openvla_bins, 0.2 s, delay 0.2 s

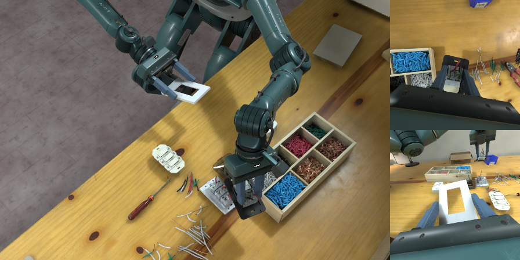R -36 -121 1253, 75 66 -9, -58 59 -57, 77. L 127 153 1043, 4 82 57, -90 28 -35, 36. Camera 1835, 0 -57 -82

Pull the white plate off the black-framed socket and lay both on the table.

136 140 141 147 124 139 155 136 150 133 120 137 117 0
